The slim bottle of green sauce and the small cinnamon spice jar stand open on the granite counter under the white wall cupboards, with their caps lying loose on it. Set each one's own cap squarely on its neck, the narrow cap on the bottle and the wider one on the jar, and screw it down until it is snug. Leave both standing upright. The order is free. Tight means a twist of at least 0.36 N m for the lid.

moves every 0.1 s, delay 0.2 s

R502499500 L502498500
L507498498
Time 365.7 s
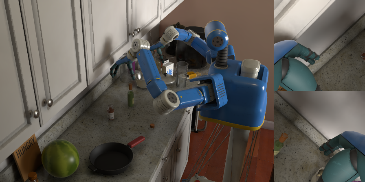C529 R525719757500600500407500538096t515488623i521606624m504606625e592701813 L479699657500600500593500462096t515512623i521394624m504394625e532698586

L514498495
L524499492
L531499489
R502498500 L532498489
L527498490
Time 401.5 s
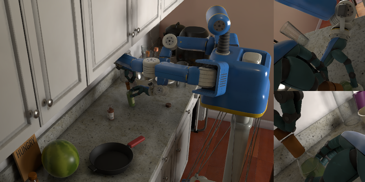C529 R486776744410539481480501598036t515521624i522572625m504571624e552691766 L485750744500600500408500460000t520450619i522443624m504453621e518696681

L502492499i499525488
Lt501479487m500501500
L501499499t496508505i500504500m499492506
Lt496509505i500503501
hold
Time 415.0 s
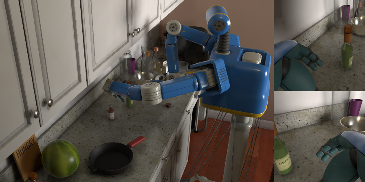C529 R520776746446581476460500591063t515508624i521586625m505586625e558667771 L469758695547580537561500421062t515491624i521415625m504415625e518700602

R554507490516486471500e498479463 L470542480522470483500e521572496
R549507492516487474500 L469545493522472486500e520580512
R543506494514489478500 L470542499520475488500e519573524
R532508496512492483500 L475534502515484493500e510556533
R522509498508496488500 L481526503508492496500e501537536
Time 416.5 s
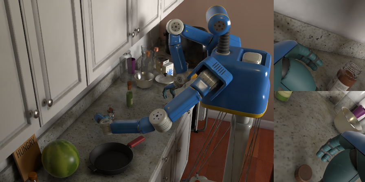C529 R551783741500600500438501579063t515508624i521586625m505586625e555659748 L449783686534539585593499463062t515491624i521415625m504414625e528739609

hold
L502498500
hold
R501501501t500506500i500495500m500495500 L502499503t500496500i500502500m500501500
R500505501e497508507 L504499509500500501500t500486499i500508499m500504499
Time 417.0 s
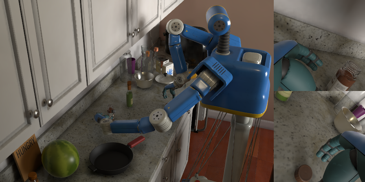C529 R551783741500600500438501579063t515508624i521586625m505586625e555659748 L449783687535539585593499463062t515491624i521415625m504414625e528739609

R500511502i500495500m500495500e494517514 L507501517t500495500i500503500m500502500e502508508
R499517502t500504500m500499500e493524515 L509503524t501485498i500510499m500506499e503511511
R500520503t501512499i500493499m500497499e492528514 L510503528t500505500i500498500m500502500e502511512
R500520502500500500500t500504500i500497500m500498500e494529516 L510503527i500498500e501507510
R501516501t501509499i500493499m500495499e496525516 L509502522m500499501e500505508
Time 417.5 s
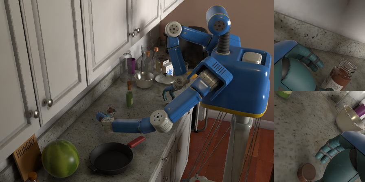C529 R550788741500600500438501579051t515514624i521580625m505581625e554664752 L451784693534539585593500463044t516480624i521423625m504419625e529741611

R501512500t500494501i500503501m500500501 L507501516e500504506
R502507500 L505500510e499502505
hold
hold
hold
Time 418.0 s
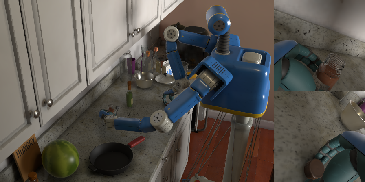C529 R550795741501600500438501579048t515515624i521579626m505579626e552674757 L454786701534540585593500463054t515487624i521419625m504419625e529744614

R501499501
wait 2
Rt500506500i500489500m500494500 L502498500501500500500t500494500i500505500m500505500
R501498501500500501500
Ri500493500 L502498501i500505500m500505500
Rt500505500i500497500m500494500 Lt500496500i500505500m500505500
Rt500507499i500494499m500497499 Lt500497500i500505500m500505500
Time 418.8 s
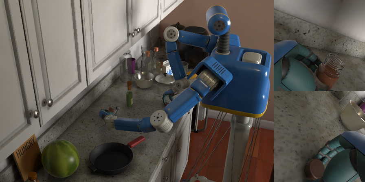C529 R550795741500600500438500579040t515518625i521572626m505575626e552674757 L454785701534539586593500463047t515484624i521422625m504422625e530744614

Rt501521495i500484496m500493498 Lt500497500m500505500
Rt503532489i499475491m500491496 L502498500t500501500i500504500m500501500
Rt503528491i499478492m500493497 Lt501487498i500508499m500504499
Rt503526493i499479494m500492498 Lt502472493i499516496m500509497
Rt502522494i499481495m500493499 Lt504460485i499523492m500513495
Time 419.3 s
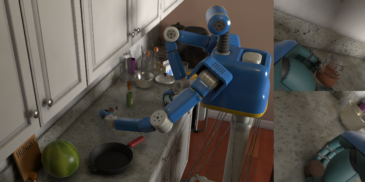C529 R550794742500600500438500579031t515523624i521569626m505569625e552674757 L454785701534539586593500463039t515482624i521427625m504427626e530744614

Rt502519495i499484496m500495499 Lt504462486
R500494500500496500500t502511498i499489498m500498500 L504494502t504461485i499526491m500515495
R498484500500488500500t501507499i500492498m500499500 L509487504
R489475498500478500500t501505499i500493498m501500500 L520483509
R478470495500468500500t501505499m500501500 L534486514
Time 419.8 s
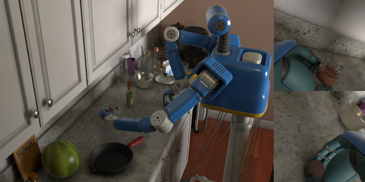C529 R550794742500600500437500578032t515522624i521569626m504569625e552674757 L454785701534539586593500463035t515478624i521428625m504428625e530744613

R468468492500461500500t501505499i499494499e519463523 L545492518500500500500
R461468490500457500500t501508499i499493499e524472544 L550497521
R461467488500456500500t501512498i499491498m500498499e530481561 L549499523
R464464487500456501500t502516497i500488497m500496499e533485559 L549499525
R468461485499456501500e534487551 L549499524
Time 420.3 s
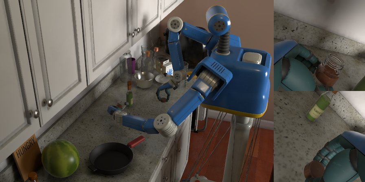C529 R537780738501600500405501531034t515520624i521569626m504570625e561657769 L471781708534539586593500463035t515478624i520429625m503428625e535743602

R469459483499456500500t501514497m500497499e531487538 L550497522
R467463480499456500500m500498499e520491521 L550497520
R461470479500456500500t501512498i499490497e505492500 L548497520
R459484480500458500500t501511498e489496480 L541501517
R460500482499460500500 L531507512
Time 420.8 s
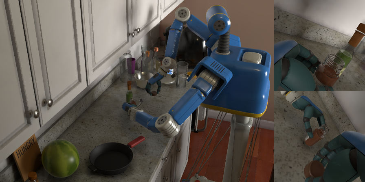C529 R522765732501600501405501469032t515521624i522568626m504569625e572652784 L491781718534539586593500463035t515478624i520429625m503428625e535739598

R469512486499465501500m500499500 L520512507500501499500
R483518492499472501500t502513498i499489498 L511512504
R495516497499482500500i499489497m500498499 L506509502
R502509501
R503502501 Lt502462485
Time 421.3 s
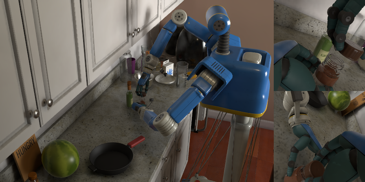C529 R506765724500600501439500420032t515521624i521568626m504569625e564654772 L504785723535538586593499462035t515478624i520429625m503428625e534738599

R503499501500500501500t501508498i500492498m501500500 L502502501499500500500
R501499501
Rt500509498
Rt501511498i500491498
Rt501514498i499490498m500498500
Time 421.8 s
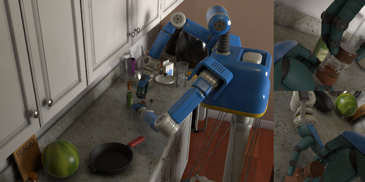C529 R506768724500600500445500416033t516520624i521568626m504569624e563656772 L505785723534538586593500463035t516478624i520429625m504428625e534739599

hold
Ri499489497
R500499501t501512498
Rt501510498i500490497m500499499
Rt501509499i500491498m500499500
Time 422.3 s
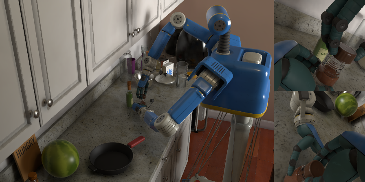C529 R506768724500600500445500416032t516521624i521569626m504569625e563656772 L505785723534538586593500463035t516478624i520429625m504428625e534739599

Ri500492498
hold
R500499500
R499500500t501508498m500500499
R499500500i499493499
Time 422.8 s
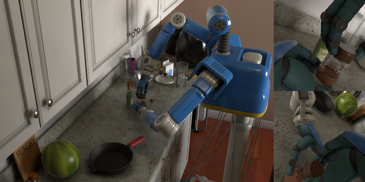C529 R506768724500600500445500416033t516520625i521568626m504569625e563656772 L505785723534538586593500463035t516478624i520429625m504428625e534739599

R499501500t501507499 Lt501462485
R500502501t501509498i499492498m500499500
R501504501t501511498i499490497m500498500
R501505501
R501505501
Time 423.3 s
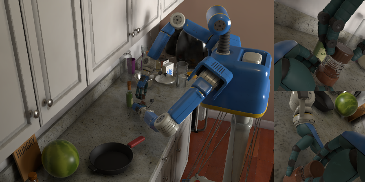C529 R505769724500600500445500416033t516520624i521568626m504569624e562657771 L505785723534538586593500463035t515478624i520429625m504428625e534739599

R501506501t501512498
R501507501500500499500t501514498i500490498
R501498501500500500500t501517497i500488497m500498500 L500499501500500500500
hold
R501498501500500500500
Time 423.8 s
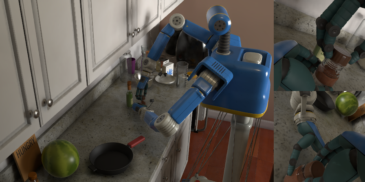C529 R505770723500600500445500416032t516520624i521567625m504568625e561659772 L505785723534538586593500463035t515478624i520429625m504428625e534739599

Rm500497499
hold
hold
R501501501t502510498i499491498m500499499
R501502501500500499500t502509498i499492498
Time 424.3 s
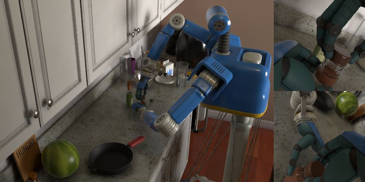C529 R505770724500600500445500416032t515521624i521568626m504569625e561658772 L505785723534538586593500463035t514478624i520429625m504428625e534739599

R501502501t502508499
Rt501510498
Rt501514498i500489498
Rt501517497i500488497m500498500
Ri500487497m500497500
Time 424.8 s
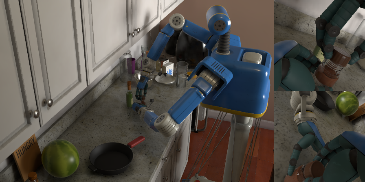C529 R505770724500600500445500416033t516520624i521568626m504569625e561659771 L505785723534538586593500463035t514478624i520429625m504428625e534739599

Ri499488497
Rt501514497i499489497m500498499
R502500501t501511498i499491498m500499500
R502498501t501509498
R502496501i500492498m500500499
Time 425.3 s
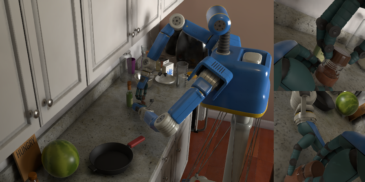C529 R505770724500600500445500416032t516521625i521568626m504568625e561659771 L505785723534538586593500463035t514478624i520429625m504428625e534739599

R501497499t501508498m500499499
R501498498501500501500t501507499i500493498m500500499
R501500498t501509499i500492498
R501502500t501512498i500491498m500499500
R501503501t501513498i500490498m500498500
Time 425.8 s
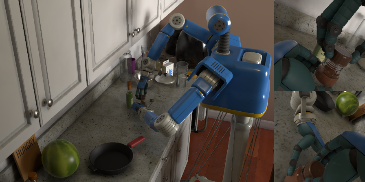C529 R505770723500600500445500416033t516520624i521568626m504569625e561658771 L505785723534538586593500463035t514478624i520429625m504428625e534739599

R501504501t501510498i499492498m500499500
R501504501t501511499i499491498m500498500
R501504501t501511498i499490497
R501504501
R501503501t501509498i500491498
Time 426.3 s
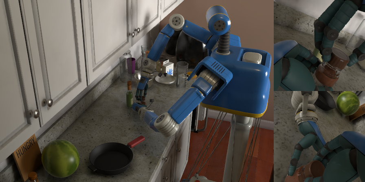C529 R505771723500600501445501416033t516521624i521568626m504569625e561659771 L505785723534538586593500463035t514478624i520429625m504428625e534739599

R501502501i500492498m500499499
hold
Rt500511498i499491498
Rt500514497i499489497m500498499
Rt501518496i499486496m501496499
R501500501499509500500t501522495i499484496m501495499
R501500501499523500500i499484495
R500501501500540500500t502522495
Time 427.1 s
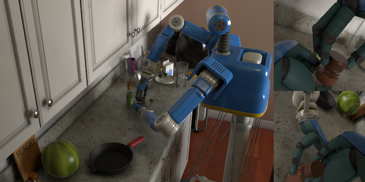C529 R505773723500600501445501416032t516521624i521568626m504568624e561661772 L504785723534538586593500463035t514478624i520429625m504428625e534739599

R501501501500552500500i499484495e507528534 L502499501
R501500502500560500500
R501500503500564501500e493532506
R500501502500565501500
R501501501500565501500
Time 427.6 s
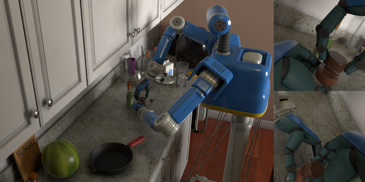C529 R505773723500600500404500472031t515521624i521567625m505568625e562671783 L505785723534538586593500463035t514478624i520429625m504428625e534739599

R502501501500566501500
R502501502500565500500e479520459
R502501502500564500500
R503501501500561500500
R504500501501547500500
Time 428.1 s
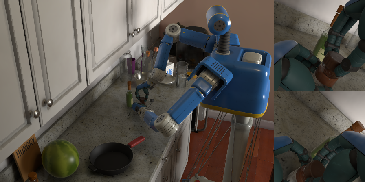C529 R504773724500600500421500561031t515521624i521567625m505568625e555678771 L505785723535538586593500463035t514478624i520429625m504428625e534739599

R503500500501526500500
Rt504522494m500495498
R503500501500502500500
hold
R502500501t502515497i499489497m500496499
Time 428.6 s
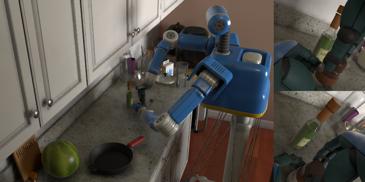C529 R505773724500600501470499596031t515521624i522567626m504568625e551685761 L505785723535538586593500463035t514478624i520429625m504428625e534739599

Rt500504500i500496500m500499500
R502500500500499500500t499498500i500501500m500501500 Lt504461485m501514496
Rt499496500i500503500m500504500
R502501500500496500500t499495500i500506499m500506500
R502500500500485500500t499494500i499509499m500508500
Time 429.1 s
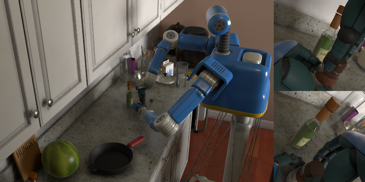C529 R505773724500600501470499595034t516520624i522570626m504569625e551685761 L505785723535538586593500463035t514478624i520429625m504428625e534739599

R502499501500473500500t499498500i499508499m500505500
R502497501500468500500i499504500
R502498502500472500500t500502500i500499500
R502498501500482500500
hold
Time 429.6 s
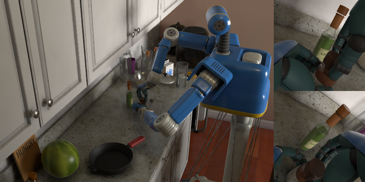C529 R506773724500600501438499579046t515516624i521578625m504577625e553680767 L505785723535538586593500463035t514478624i520429625m504428625e534739599

hold
hold
R500499501t500505500i500496500m500496500
hold
R500499502499501500500t500505500i500496500m500496500
R500499501500503500500t500504500i500496500m500496500
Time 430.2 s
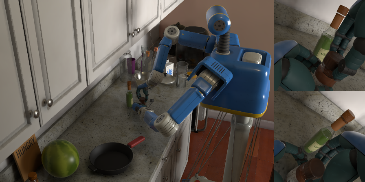C529 R506773724500600501433499574043t515518624i521576625m504576625e553680768 L505785723535538586593500463035t514478624i520429625m504428625e534739599

R500498501500515500500t500501500i500496500m500496500
R501499501500529500500t500499500i500496501m500496501
R501499501499545501500i500501500m500496501
R501499500500556501500m500496500
R501499499500563500500m500494500
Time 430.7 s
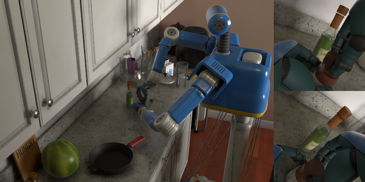C529 R505773724500600500446500584035t514520625i521571625m504570625e552682765 L505785723534538586593500463035t514478624i520429625m504428626e534739599

R502499499500564500500t501509499i500494499m500497499
R502500500500564500500t502524494i499483496m500492497
R502500500500564500500t504537487i499475492m500488494e498520476
R501499500500564500500t505540484i499475491m500485493
R500499500500564501500i499474491m501485494
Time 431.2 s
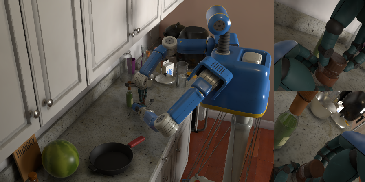C529 R505774724500600500548500588031t514522624i521569625m504567626e549696752 L505785723535538586593500463035t514478624i520429625m504428626e534739599

R500499500500564501500
R501499501500563501500t504535487i499475492m501486495
R501499502500554501500t504536486i499474491m501485494
R501499502500545501500t505538485i498473490
R501499501499537500500 Lt505461485m500515495
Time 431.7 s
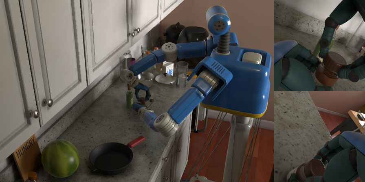C529 R505774723500600501600500505030t514523624i522569625m504567626e550703753 L504785723535538586593500463035t514478624i520429625m504428626e534739599

R501499501499535500500
R500499500500535501500
R501499501500536501500
R501499501500536501500
R500499501499534501500
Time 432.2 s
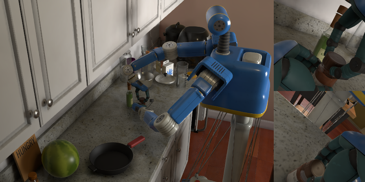C529 R505774723500600501585500448030t511523624i519569625m504568626e553704767 L504785723535538586593500462035t514478624i520429625m504428626e534739599

R500499501500527500500
R500499501499520501500t515538485m500483493
R499499500500515501500
R499499500500513501500
R501499501500498500500t519538485i500475491 L501498500500500500500
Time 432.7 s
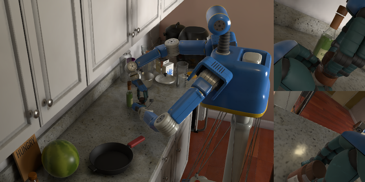C529 R505774724501600500557500418029t505524623i520567625m504569626e557704777 L504785723535538585592500462035t514477624i520428625m504427626e534739599

R502499501
hold
Rt517539484
hold
R502499501500502500500
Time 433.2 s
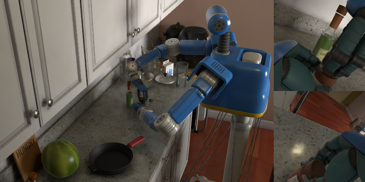C529 R505774724501600500556500417029t508523624i522568625m503567625e557704778 L504785723537538585592499461035t513477624i520428625m504426626e534739599

R502499501500507500500t517539484i498475490 L501499501t508463486m501517494
R501499501500513500500
R501499501500517500500
R502498501500499500500 L502498501500499500500
Rt518539484i498474490m501485494
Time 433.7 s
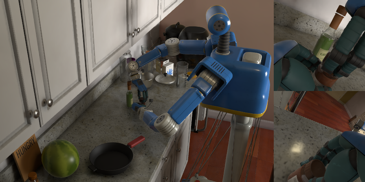C529 R505774724501600500550500414029t509523624i522568625m503567625e558703780 L504785723537538585592500460035t513477624i521428625m504426626e534739599

L501498500
hold
hold
R502498501500497500500t514535487i496477491m501489496 L501499500
R502498501500494500500t506515497i497490498m500495499
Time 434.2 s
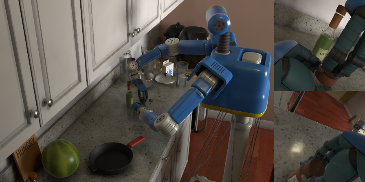C529 R505774724501600501552500415029t512523624i524567625m503566625e558703779 L505785723537538585592499460035t513477624i521428625m504426626e534739599

R502497500500492500500t500499500i500501500m500501500 L501500500
R502497500500493500500t500497500i501503500m500503500 Lt508463486m500517494
R502497500500495500500t500496500i501504500m500505500 L501500500500499501500
Rt502492500i499512500m500512500
R502498501t504494500i498508500m501510500
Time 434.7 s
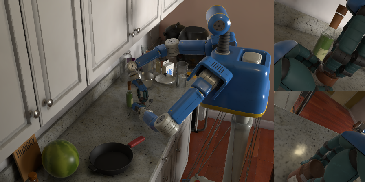C529 R505774724501600501560500420033t511520624i524569626m503567625e557704776 L504785723536538585592500461035t515478624i521428625m504427626e535740599

Rt504496500i497505500m501506500
Rt502501500 Lt502462485m500513495
R501494501t501497500i499505500m500505500 L501498501
R501485501t500498500m500505500 L501498501500500499500
R501473501500500501500 L501497500
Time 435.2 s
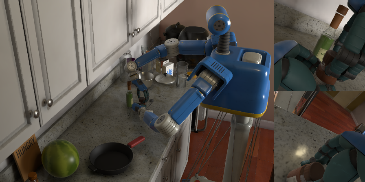C529 R505773724501600501562500421050t515513624i522578626m504578625e556704776 L504785723536539585592501461034t519478624i520428625m504429625e535740599

R501465501i499501500 Lt500462485
R502465501 L500494500
R503469500 L496489498
R503479499 L484486493
L467489485500501500500t500462485
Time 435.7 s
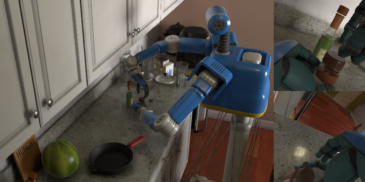C529 R505761724500600501561501421056t515511624i521583626m504583625e557696779 L504784723536538585592500461035t518478624i520428625m503429625e534738599

L452494479
L445499476
L444499476e501513514
R502499501 L444499478
L443496478
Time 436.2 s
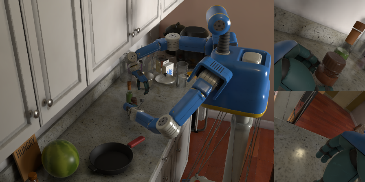C529 R505757723500600501561500421056t515511624i521583626m504583625e557695779 L486782715537538585592499460035t515478624i520428625m503428625e537744600

L444496477
L449498478
L457505480
L470511486
L485514492
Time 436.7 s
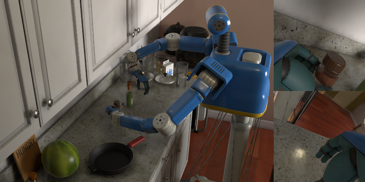C529 R505757724500600501561500421056t515511624i521583626m504583625e557695779 L462781705537538585592500460035t514478624i520428625m503428625e532744609

R502498501 L495511498
hold
hold
hold
hold
